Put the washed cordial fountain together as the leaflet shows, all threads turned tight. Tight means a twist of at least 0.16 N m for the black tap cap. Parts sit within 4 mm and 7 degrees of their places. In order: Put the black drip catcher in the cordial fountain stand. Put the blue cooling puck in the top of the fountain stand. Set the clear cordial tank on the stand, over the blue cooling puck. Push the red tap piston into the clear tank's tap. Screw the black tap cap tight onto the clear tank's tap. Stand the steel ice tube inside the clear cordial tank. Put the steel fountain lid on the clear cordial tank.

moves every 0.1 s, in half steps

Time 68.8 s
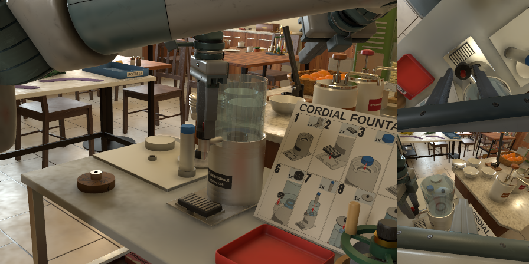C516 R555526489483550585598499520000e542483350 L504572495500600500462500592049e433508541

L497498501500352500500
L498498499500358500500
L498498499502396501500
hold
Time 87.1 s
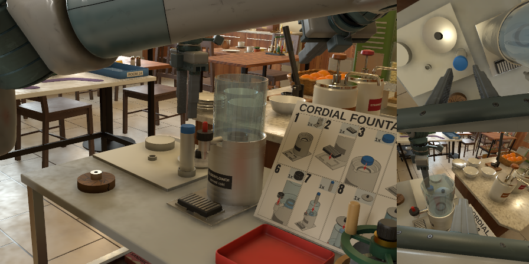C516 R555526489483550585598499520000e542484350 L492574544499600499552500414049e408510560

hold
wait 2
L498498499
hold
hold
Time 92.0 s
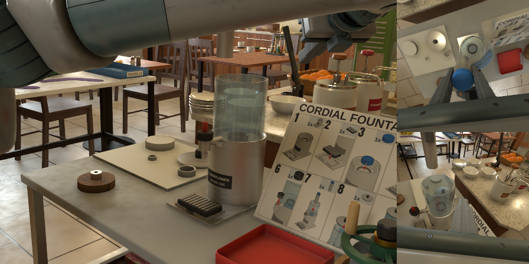C516 R555526489483550585598499520000e542484350 L517508524499600500563500423041e433466527

L567548435
L545592456501494498500
L523620477
L506638492
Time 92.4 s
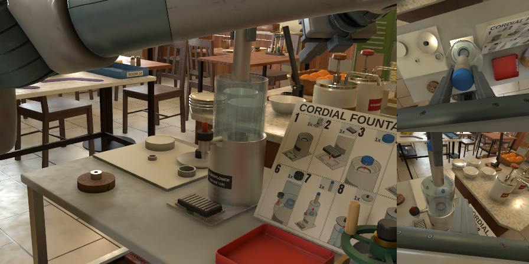C516 R555526489483550585598499520000e542484350 L525522517500600501566501425041e441472521

L499642497
L497642497
L495628496
L495604496
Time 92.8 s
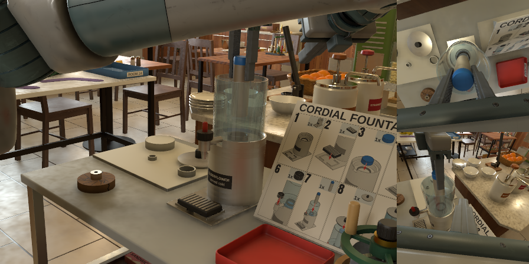C516 R555526489483550585598499520000e542484350 L525543516500600500566500425041e441484528

L494570498
hold
hold
L496500500
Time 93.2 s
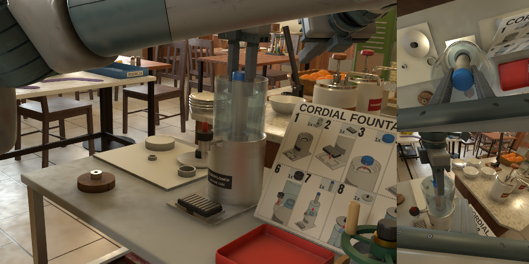C516 R555526489483550585598499520000e542484350 L525552516500600500566500425041e440489530

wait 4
L496496500
hold
hold
L496502500
L496508500
L496514498
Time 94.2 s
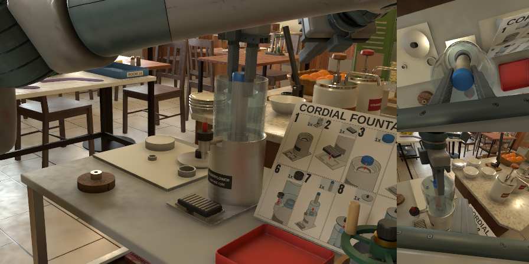C516 R555526489483550585598499520000e542484350 L525552516500600500566500425041e440490530

L496516498
L496518498
L496520498
L494522499
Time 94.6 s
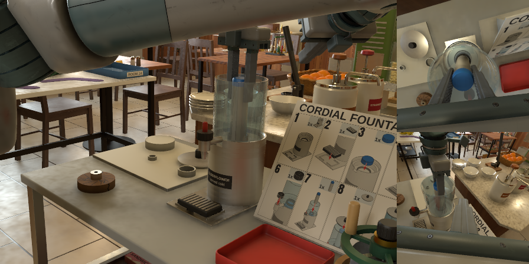C516 R555526489483550585598499520000e542484350 L525556516500600500566500425041e440492530

L496522500
L496530500
L497532501
L497530501
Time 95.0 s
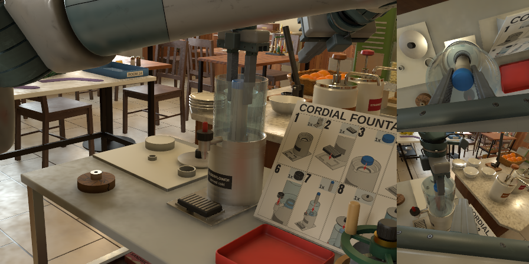C516 R555525489483550585598499520000e542484350 L525557516501600500566500425041e440493531

hold
L495510502
L495498502
L495496502
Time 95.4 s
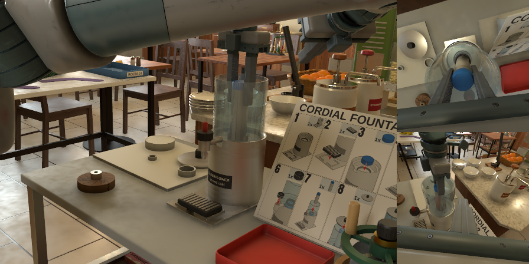C516 R555526489483550585598499520000e542484350 L525558516500600500566500425041e441493531

hold
hold
hold
hold
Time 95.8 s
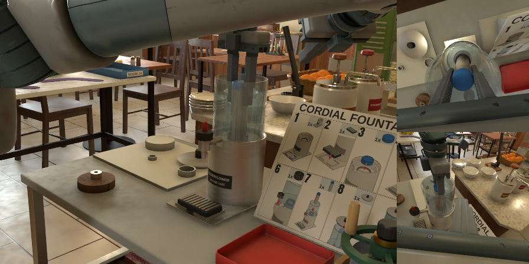C516 R555526489483550585598499520000e542484350 L525558516500600500566500425041e440493531

L496496500500500500515
hold
hold
L496498498
L496488498
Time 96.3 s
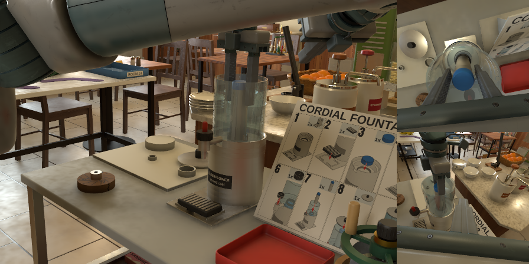C516 R555526489483550585598499520000e542484350 L525557516500600500566500425056e440493531

L496468498
L496434498
L496400498
L496382509
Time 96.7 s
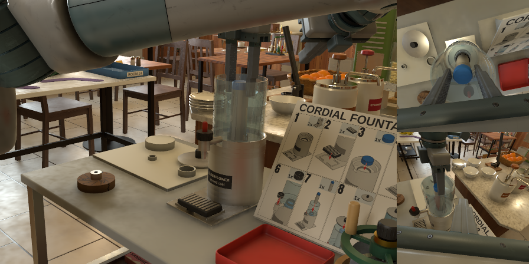C516 R555526489483550585598499520000e542484350 L525550516500600500566500425056e440488530

L499380528500498500500
L499400558500496500500
L497430592500494500500
L489470617500492500500
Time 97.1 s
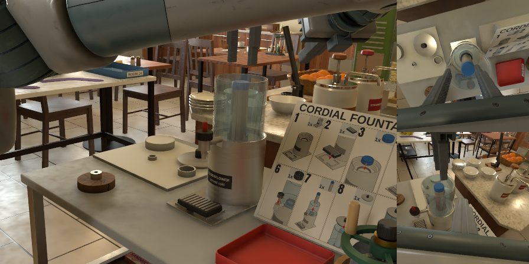C516 R555526489483550585598499520000e542484350 L526533523500600500567500426056e441480526

L479514630502490501500
L470550626502490501500
L461578616502490501500
L457596601501490498500
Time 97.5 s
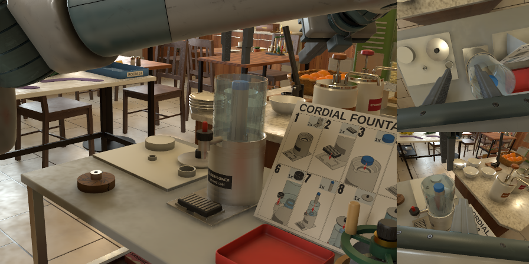C516 R555526489483550585598499520000e542484350 L523538544499600499571500430056e439484529

L453608591501490498500
L453618580501490498500
L452622571500492500500
L452626562500492500500
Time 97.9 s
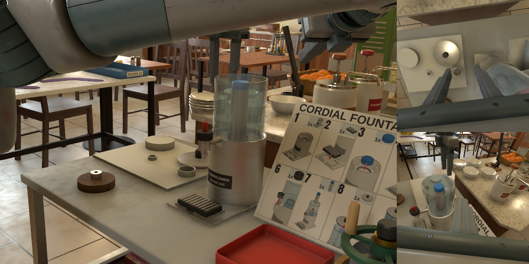C516 R555526489483550585598499520000e542484350 L516556558500600500575500434056e432494541

L452628556500494500500
L450632550500494500500
L452634547
L452634540500496500500
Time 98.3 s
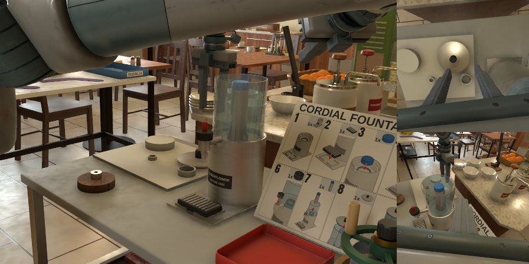C516 R555526489483550585598499520000e542484350 L509577567500600499577500436056e425506548

L455636535501496498500
L462622527
L471600518
L483568510
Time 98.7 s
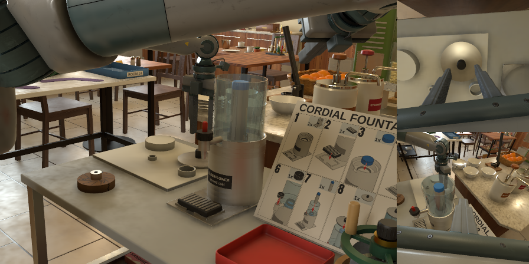C516 R555526489483550585598499520000e542484350 L503598572500600499578500437056e421517551

hold
L493514501502498501500
hold
hold
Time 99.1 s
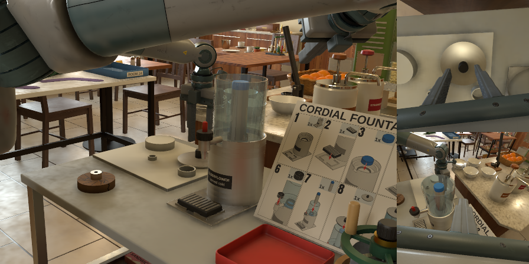C516 R555526489483550585598499520000e542484350 L502603572500600500578500438056e420520551

L496498498500500500500
L498500499
L499516497
L497532497
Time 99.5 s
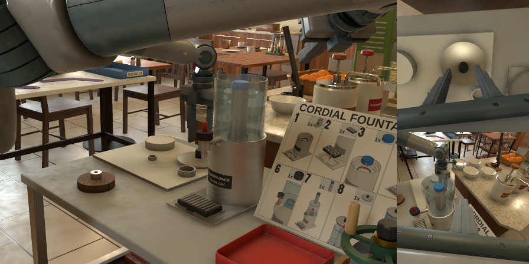C516 R555526489483550585598499520000e542484350 L502603572500600500578500438056e421520551

L497546497
L497548497
L496536498
L496518498501500498500
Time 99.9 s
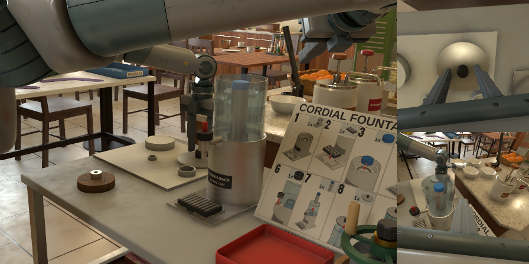C516 R555526489483550585598499520000e542484350 L502611572500600500578500438056e422524549

hold
hold
hold
hold
L497498501500500500460
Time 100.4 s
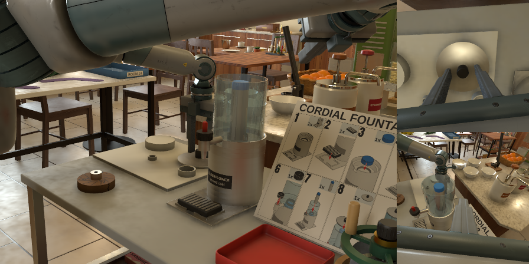C516 R555526489483550585598499520000e542484350 L502612572500600500578500438056e421525550

L496498500500500500460
L496498498500500500460
L496498498500500500473
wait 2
L496486498
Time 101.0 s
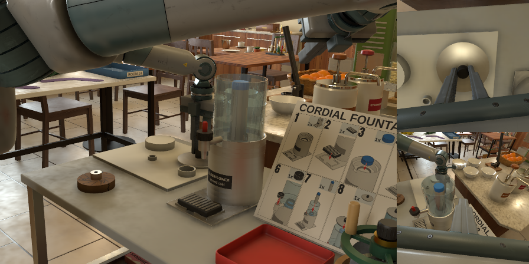C516 R555526489483550585598499520000e542484350 L502612572500600500578500438027e421525549

L496466498e502478501
L496434498
L496402498
L497374497
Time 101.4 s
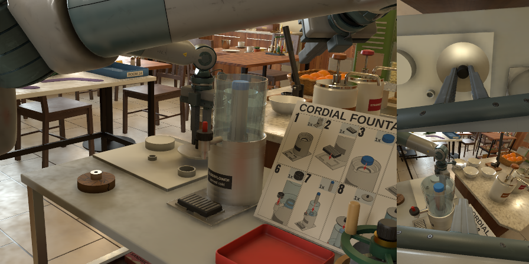C516 R555526489483550585598499520000e542484350 L502602572500600500578500438027e420520551

L498360495
L498352495
L499350491
L502350486
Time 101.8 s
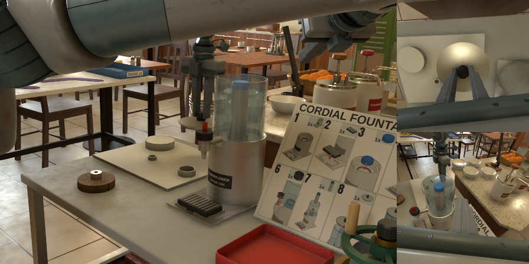C516 R555526489483550585598499520000e542484350 L502579571500600500578500438027e418507553

L503352482
L506352476
L508354471
L510358461
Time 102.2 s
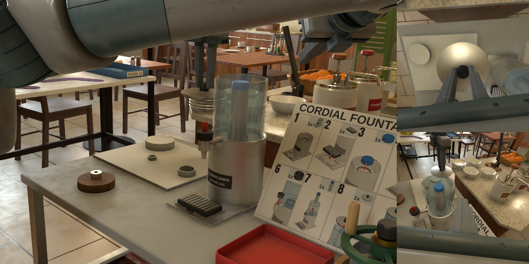C516 R555526489483550585598499520000e542484350 L504555567500600500578500438027e419494552

L515362450
L521372435
L530384419
L538402401
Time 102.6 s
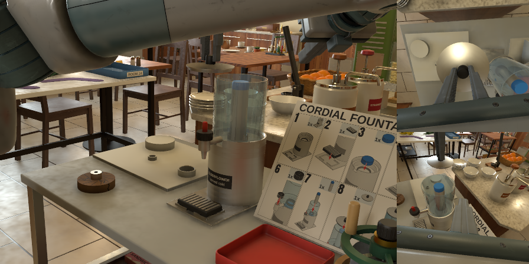C516 R555526489483550585598499520000e542484350 L508536557500600500578500438027e424483546

L544422388500502500500
L546438376
L551452372
L550462369
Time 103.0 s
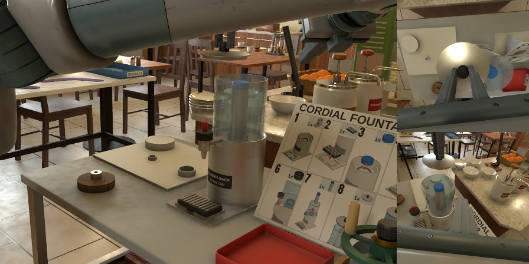C516 R555526489483550585598499520000e542484350 L517526537500600500578500437027e432476536

L550472369
L544490382
L536516405e543506445
L524540434e526518470
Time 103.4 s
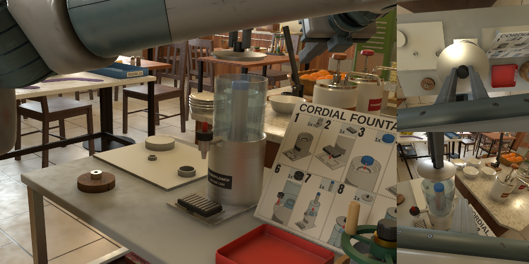C516 R555526489483550585598499520000e542484350 L524525519500600501578501437027e440475525

L511554463
L500548485
L498530495
hold
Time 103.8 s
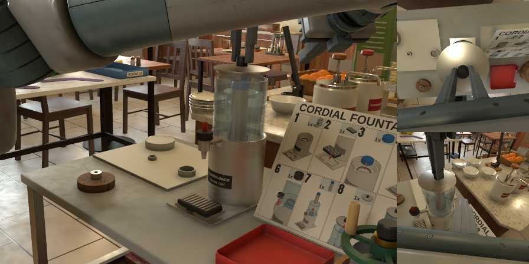C516 R555526489483550585598499520000e542484350 L525533516500600500578500437027e441478525

hold
hold
hold
L495502502506500492500
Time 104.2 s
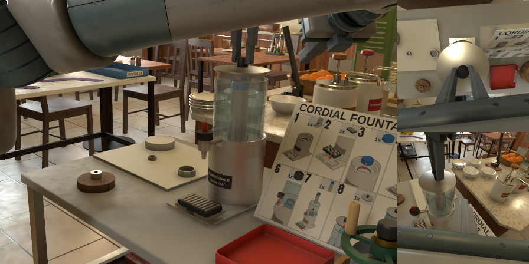C516 R555526489483550585598499520000e542484350 L526533516500600500578500437027e441478525

L497506503510500487500
L497512503510500487500
L496516500
L491514496
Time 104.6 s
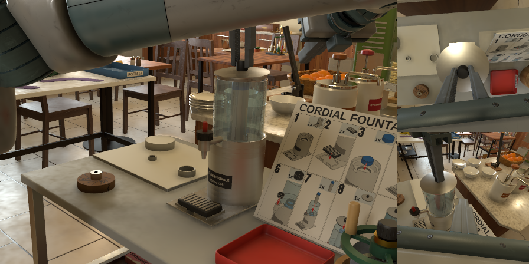C516 R555526489483550585598499520000e542484350 L525535516506600505578498437027e438478529

L488508493500500500500
L492506494495500507500
L494506498489500511500
L498508499489500511500
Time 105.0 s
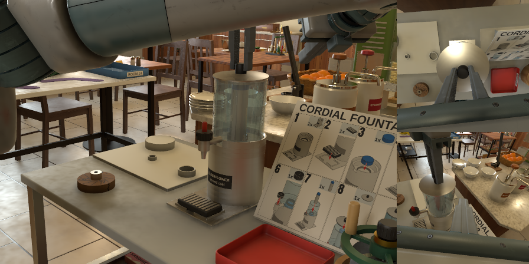C516 R555526489483550585598499520000e542484350 L525537516503600502578499437027e438479529

L499504502492500508500
hold
hold
hold
hold
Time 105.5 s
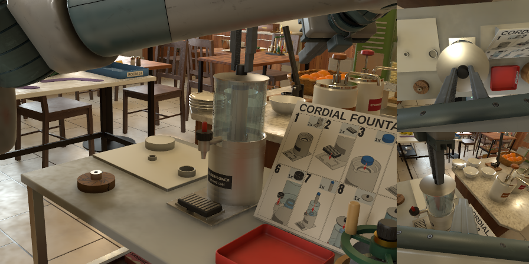C516 R555526489483550585598499520000e542484350 L525538516500600500578500437027e441481527

hold
hold
L496500498501500498529
hold
hold
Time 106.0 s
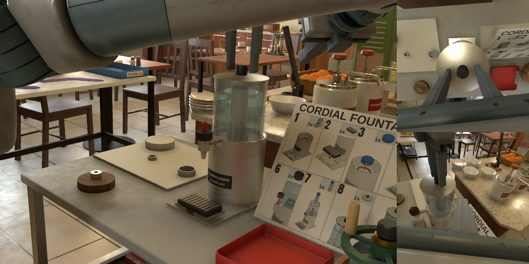C516 R555526489483550585598499520000e542484350 L525538516501600500578500437056e440481527

L496498500
L493488501
L491468501
L474442504
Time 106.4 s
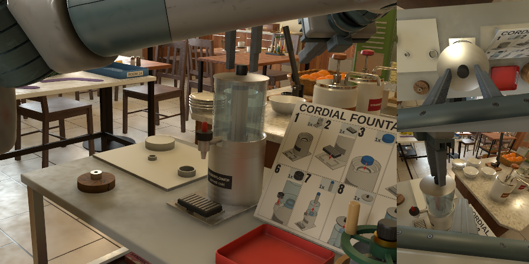C516 R555526489483550585598499520000e542484350 L525537516501600500578500437056e440480527

L446418509
L413412515
L385422520
L368440524
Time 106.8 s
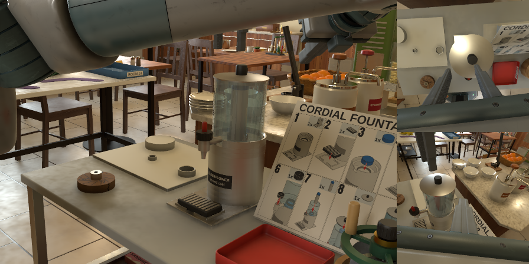C516 R555526489483550585598499520000e542484350 L515524518501600500578499437056e431472534

L358456526
L368470524
L392482519
L424490511
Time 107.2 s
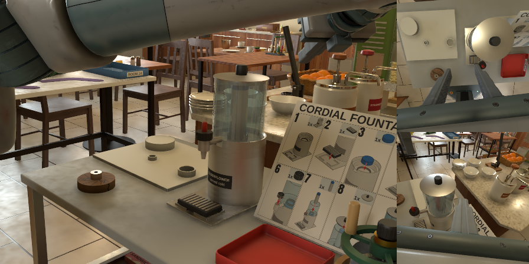C516 R555526489483550585598499520000e542484350 L494518522502600500578499437056e414469548

Le473496517
hold
hold
hold
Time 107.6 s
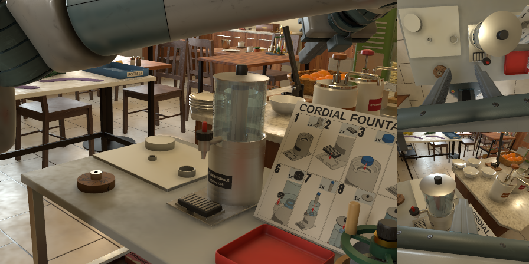C516 R555526489483550585598499520000e542484350 L490518523501600500578499437056e410468550

hold
hold
hold
L496498500
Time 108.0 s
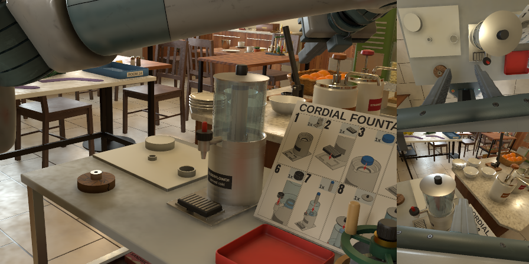C516 R555526489483550585598499520000e542484350 L489518523501600500578499437056e410468550

hold
hold
hold
hold
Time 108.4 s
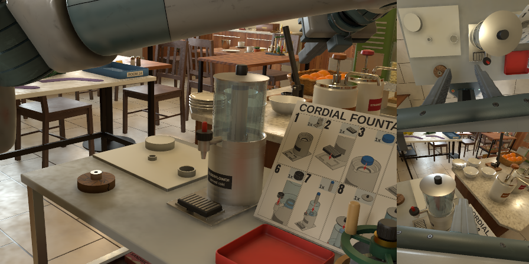C516 R555526489483550585598499520000e542484350 L489518523501600500578499437056e410468550

hold
hold
hold
hold
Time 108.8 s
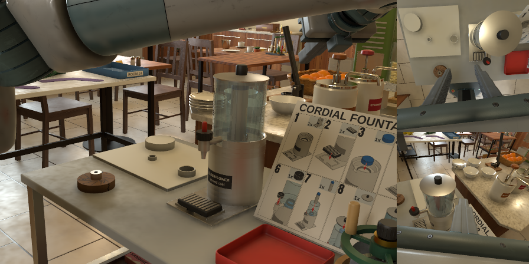C516 R555526489483550585598499520000e542484350 L489518523501600500578499437056e410468550

done
